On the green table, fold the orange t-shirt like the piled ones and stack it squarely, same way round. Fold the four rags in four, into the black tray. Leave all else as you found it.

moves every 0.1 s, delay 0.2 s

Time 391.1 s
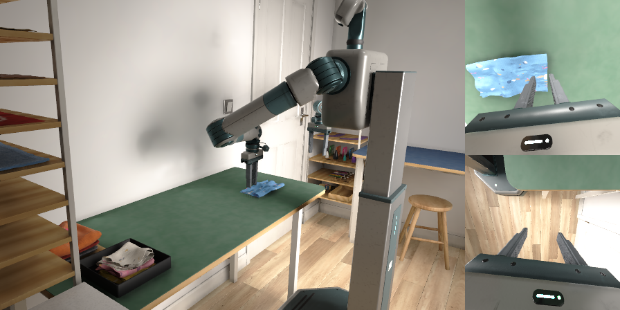C514 R623618756500600499429500570079e699512766 L526641674501600502441502419035e491561596

L500520499
L500518499
L500514499
L500510499
hold
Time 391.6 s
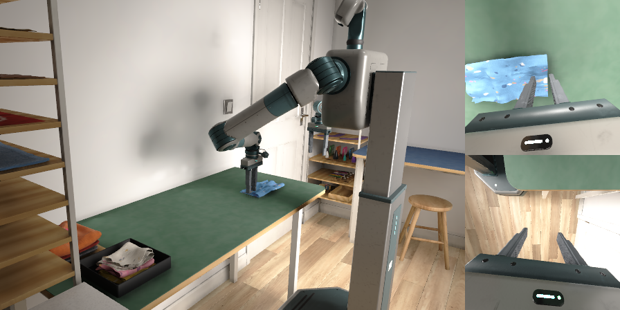C514 R623618756500600499429500570079e699512766 L526649674501600502441502419035e494565596

hold
hold
L501501500500500500495
L502501501500500500490
L503500502
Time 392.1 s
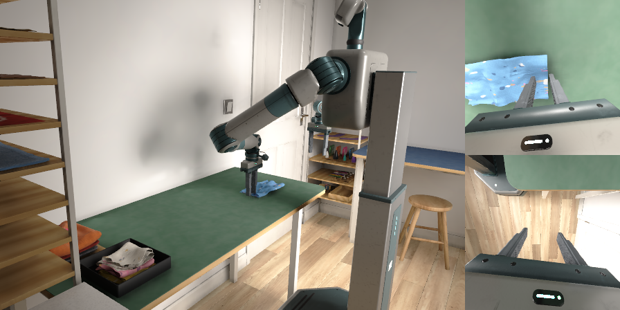C514 R623618756499600499429500570079e699512766 L526652674501600502441502419035e494566596

L503500502500500500494
L503500503
L503501503500500500494
L503500503
L504501503500500500494
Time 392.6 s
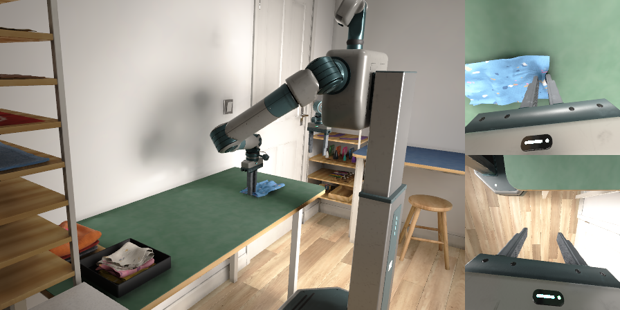C514 R623618756500600499429500570079e699512766 L526652675501600502441502420015e495566597

L504501503
L504501503500500500495
L504500503
L504501503
hold
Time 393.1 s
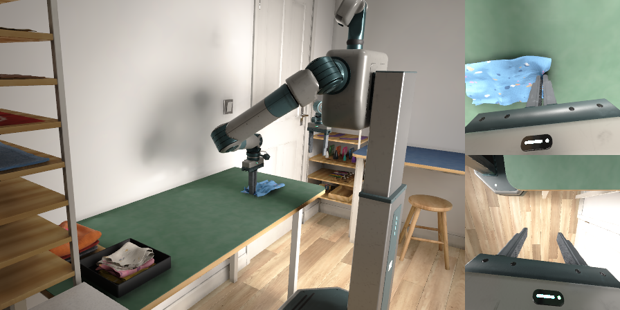C514 R623618756500600499429500570079e699512766 L528651677501600501441502420005e495566598

hold
L501501500501500500490
hold
hold
hold
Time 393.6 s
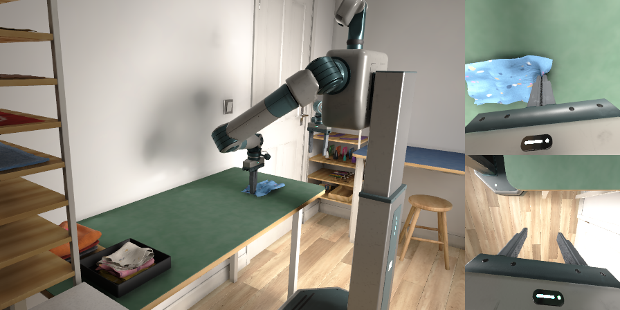C514 R623618756500600499429500570079e699512766 L528651678501600502441502420002e496567600

L502496501500500500500
L504491503
L507484507499500500500
L508479510e498490517
R500499498 L507482508
hold
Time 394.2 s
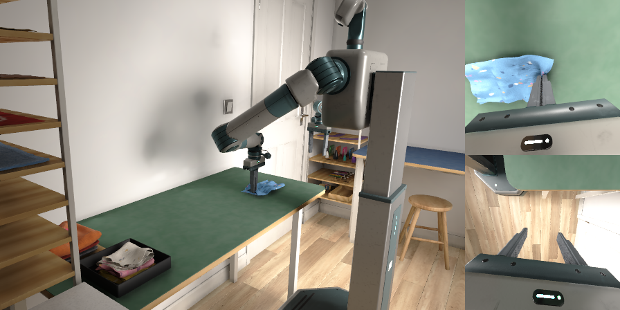C514 R623618756500600499429500570079e699512766 L529650679501600502441502420002e496566600

hold
hold
hold
hold
L499500498
